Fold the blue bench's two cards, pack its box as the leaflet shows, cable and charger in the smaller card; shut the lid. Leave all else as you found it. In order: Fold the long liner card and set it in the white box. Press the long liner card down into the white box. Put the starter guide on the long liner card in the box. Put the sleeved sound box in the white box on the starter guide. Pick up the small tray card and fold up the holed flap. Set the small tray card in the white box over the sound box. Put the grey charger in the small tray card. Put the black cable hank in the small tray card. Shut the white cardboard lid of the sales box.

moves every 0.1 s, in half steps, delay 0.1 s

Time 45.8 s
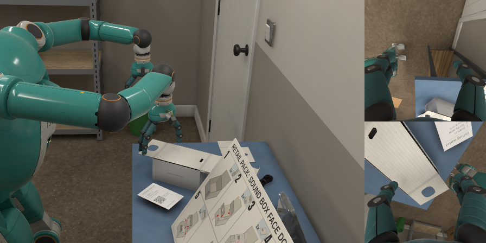C528 R495682553500600500409500459115t500434647i512566648m488566648e464621486 L470682648500600500599500511118t500568646i512433647m488433647e406628688

R544496498501570498500t500498499i500501499m500501499
R545496496500570500500t500502500i500499500m500499500
R545498496500568500500t500490497i500507498m500507498
R544498498501568498500
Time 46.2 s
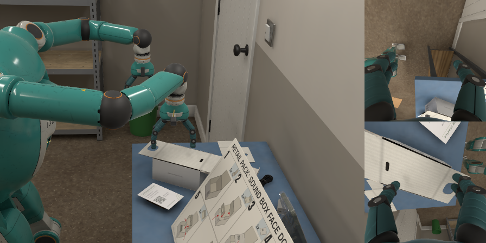C528 R505681553501600500400501509109t500437647i512563648m488564648e464621490 L470682648500600500599500511118t500568646i512433647m488433647e406628688

R542496498501564498500
R527498499500540500500i500502499
hold
hold
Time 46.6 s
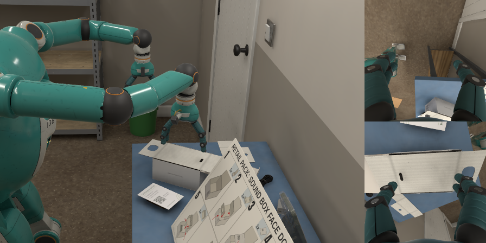C528 R511681552501600500408501539118t500432646i512567647m488567647e464621494 L470682648500600500599500511118t500568646i512433647m488433647e406628688

R498500499499500497500
hold
R500500500500500500500
hold
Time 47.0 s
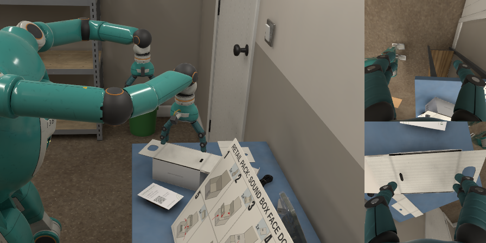C528 R511681552502600499408502539118t500432646i512567647m488567647e464621493 L470682648500600500599500511118t500568646i512433647m488433647e406628688

hold
R500518500
R499536497
R501538496
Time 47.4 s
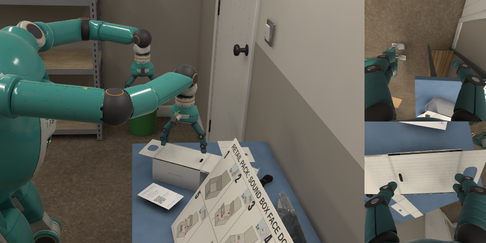C528 R511684552502600499408502539118t500432646i512567647m488567647e464623493 L470682648500600500599500511118t500568646i512433647m488433647e406628688

R501526498
R500518500
R500514500
R501512498
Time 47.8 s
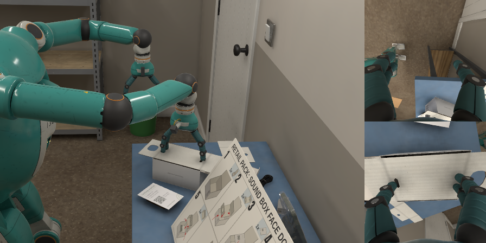C528 R511688552502600500408502539119t500432646i512568646m488567647e464625493 L470682648500600500599500511118t500568646i512433647m488433647e406628688

R500518500
R500520500m500499500
R497524501i500498501
R497528501m500498500
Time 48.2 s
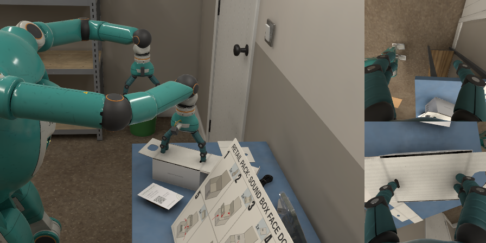C528 R511689552501600500408501539120t500431645i512568646m488568646e464625494 L469682648500600500599500511118t500568646i512433647m488433647e406628688

R498532499t500501500
R498538499i500497501m500498500
R498542499
R498542499m500497501
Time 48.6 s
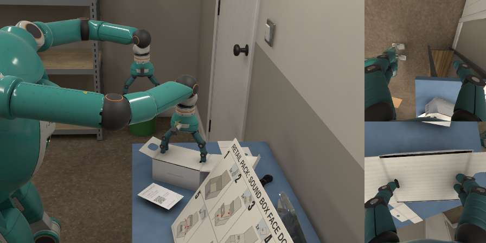C528 R511689552501600500408501539121t500431645i512568646m488568646e464626494 L469682648500600500599500511118t500568646i512433647m488433647e406628688

Rt500502501
Ri500496502
Rt500503502m500497501
Rt500504502m500499500
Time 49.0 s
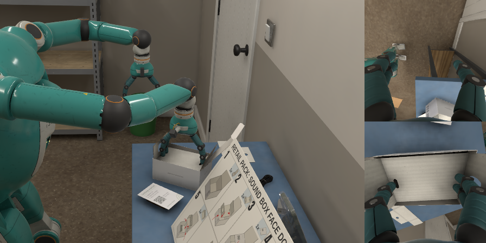C528 R510696552501600498408502539117t500432645i512565647m488566647e464629494 L469683648499600500599501511118t500568646i512433647m488433647e407628688

Rt500501501i500501500m500501500
R497500501
R499510502t500499499i500502499
R502514501
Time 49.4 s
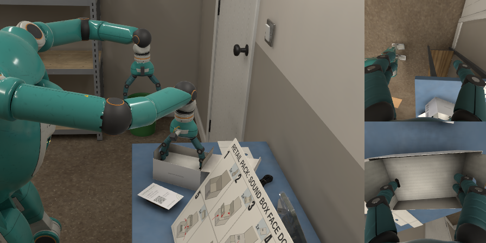C528 R511695552502600499408502539117t500433646i512566647m488567647e464629494 L469682648500600500599500511118t500568646i512433647m488433647e406628688

R500514500
hold
hold
hold
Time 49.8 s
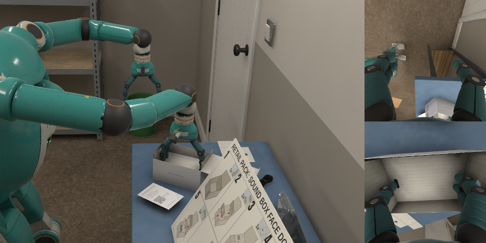C528 R511697552502600499408502539118t500432645i512567646m488567647e464629494 L470682648500600500599500511118t500568646i512433647m488433647e406628688

hold
hold
R500504500
hold
R501504498t500500501
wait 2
R500502500
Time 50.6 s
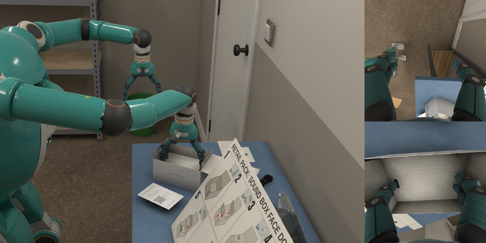C528 R511697552502600499408502539118t500432646i512567646m488567647e464629494 L470682648500600500599500511118t500568646i512433647m488433647e406628688

R500510500
R500526500501500503500
R500538500t500500499
R500538500501500503500
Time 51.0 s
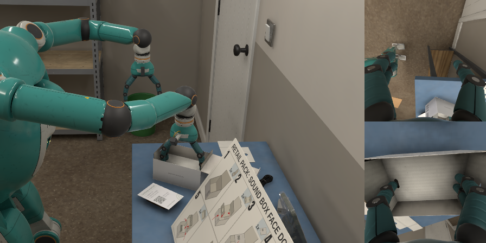C528 R511701552501600499408501539118t500432646i512567646m488567647e463632495 L470682648500600500599500511118t500568646i512433647m488433647e406628688

R500532500502500501500t500499499
R500526500
R500520500
R500518500
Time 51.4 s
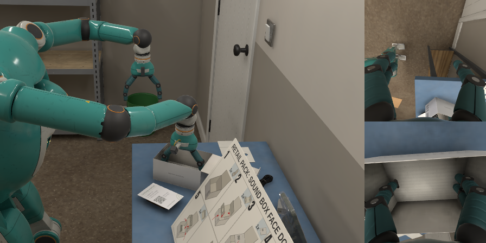C528 R511707552500600500408500539118t500432645i512567646m488567647e463635496 L470682648500600500599500511118t500568646i512433647m488433647e406628688

R499500502
R499462502t500500501
R500430500
R501416498t500501500
